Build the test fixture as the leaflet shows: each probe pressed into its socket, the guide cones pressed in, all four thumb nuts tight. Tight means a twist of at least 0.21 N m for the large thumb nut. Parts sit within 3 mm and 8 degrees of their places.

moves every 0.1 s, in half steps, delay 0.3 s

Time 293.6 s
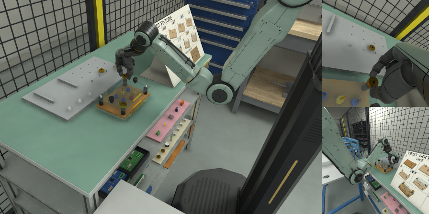C538 R473647490500600500442500581009t513537648i527575651m509554585r487549575e568629448

Rt503496499i499503499
Rt500496499i499504499
Rt494497500i505502500
Rt486502500i512498500
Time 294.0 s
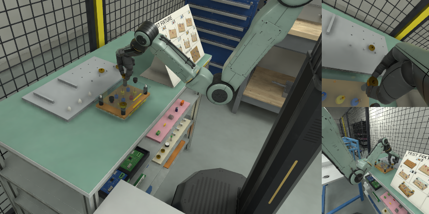C538 R473647490500600500442500581012t521535648i521578651m509554585r487549575e568629448

R500500500t483507500i516493500
Rt486509500i513491500
Rt494509500i505492500
Rt503509500i498491499
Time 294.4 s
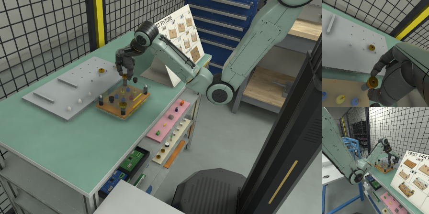C538 R473647490500600500442500581015t511533648i530579650m509554585r487549575e568629448

Rt508510499i494490497
Rt509506500i495493498
Rt508505500i495494498
Rt509504499i495495498
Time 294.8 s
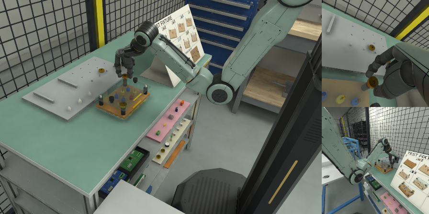C538 R473647490500600500442500581000t503543648i537569650m509554585r487549575e568629448

Rt510504499i494495498
Rt511504498i493495497
Rt512505498i492495497
Rt513506498i493494497
Rt512507498i493492498
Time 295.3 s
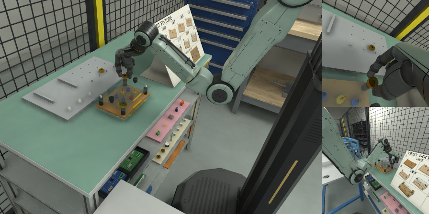C538 R473647490500600500442500581003t506541648i533572651m509554585r487549575e568629448

Rt511508498
Rt505500500i497500500
Rt503497499i499502499
Rt501496499i499504499
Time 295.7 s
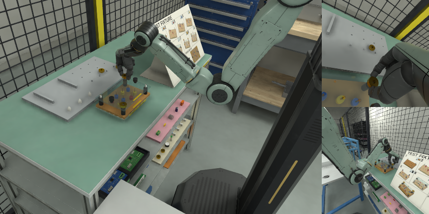C538 R473647490500600500442500581010t515536648i525576651m509554585r487549575e568629448

Rt497497499i502503499
Rt489500500i509500500
R500500500t483505500i515495500
Rt484509500i516491500
